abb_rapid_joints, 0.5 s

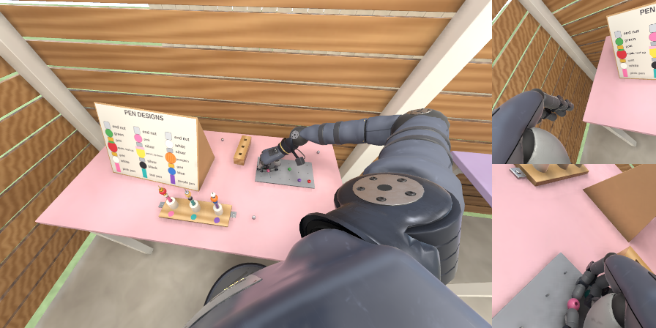R joints 53 79 -87 97 120 -35 -70, 423 -373 7, 0 0 -100, 49 87 0, 5, tips 17 32 107, 19 59 108, 6 43 74, -10 40 66, -22 39 60. L joints 102 76 -60 116 87 -98 38, 445 354 442, 0 0 -100, -100 0 0, 96, tips 15 12 123, 21 -106 124, 4 -106 125, -13 -107 122, -28 -104 102. Torso joints 720. Base. Head -34 52. Camera 112 -42 625, 51 -35 -79, -56 -83 0
T_ROB_R: MoveAbsJ [52.5,79.2,-86.8,96.7,119.6,-35.1,-69.5], vmax, fine, tool0;
T_ROB_R: g_MoveTo 4.7;
T_ROB_R: Set_thumb [17.4,31.8,106.6];
T_ROB_R: Set_index [18.6,59.4,108.1];
T_ROB_R: Set_middle [6.1,43.5,73.9];
T_ROB_R: Set_ring [-10.2,40.3,66.1];
T_ROB_R: Set_little [-21.7,39.3,59.9];
T_ROB_L: MoveAbsJ [102.2,76.2,-59.9,115.7,87.4,-97.8,37.9], vmax, fine, tool0;
T_ROB_L: g_MoveTo 96.0;
T_ROB_L: Set_thumb [15.1,12.0,123.1];
T_ROB_L: Set_index [21.1,-105.7,124.2];
T_ROB_L: Set_middle [4.0,-106.2,125.3];
T_ROB_L: Set_ring [-12.5,-106.9,121.5];
T_ROB_L: Set_little [-28.1,-104.4,102.2];
Set_torso [720.2];
Set_base [0.0,0.0,0.0];
Set_head [-34.1,51.8];

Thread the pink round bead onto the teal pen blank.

T_ROB_R: MoveAbsJ [54.6,80.9,-86.0,100.5,116.1,-36.4,-64.1], vmax, fine, tool0;
T_ROB_R: g_MoveTo 0.7;
T_ROB_R: Set_thumb [18.3,34.1,105.5];
T_ROB_R: Set_index [19.1,55.9,107.0];
T_ROB_R: Set_middle [6.1,43.6,69.9];
T_ROB_R: Set_ring [-10.2,40.3,62.1];
T_ROB_R: Set_little [-20.7,39.3,56.9];
T_ROB_L: MoveAbsJ [102.2,76.2,-59.9,115.7,87.4,-97.8,37.8], vmax, fine, tool0;
Set_base [0.0,-0.1,0.0];
